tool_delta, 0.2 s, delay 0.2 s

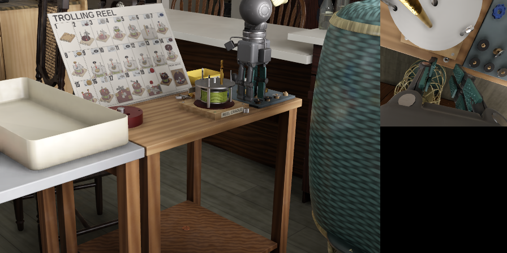R 175 410 1487, 0 100 1, 70 0 71, 40. Camera 473, 0 33 95, 100 -1 0

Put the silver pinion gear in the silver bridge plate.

R498502518500500504500
